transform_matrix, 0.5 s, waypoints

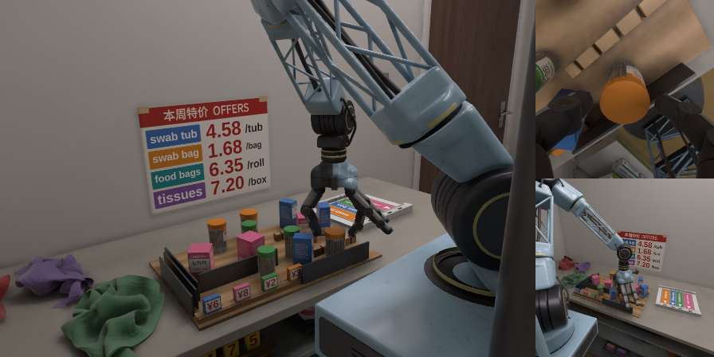R 468 -128 100, -2 -1 -100, -73 -69 2, 64, tips 0 -45 176, 30 123 158, 0 42 178, -30 123 158. Camera -156 552 499, 76 -58 -28, -61 -79 -4
matrix: 0.687 -0.726 -0.018 0.468 -0.726 -0.687 -0.010 -0.128 -0.005 0.020 -1.000 0.100; gripper: 0.064; thumb: 0.000 -0.045 0.176; index: 0.030 0.123 0.158; middle: 0.000 0.042 0.178; ring: -0.030 0.123 0.158

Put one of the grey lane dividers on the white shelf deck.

matrix: 0.687 -0.726 -0.015 0.467 -0.726 -0.687 -0.012 -0.127 -0.002 0.019 -1.000 0.095; index: 0.030 0.125 0.157; ring: -0.030 0.125 0.157
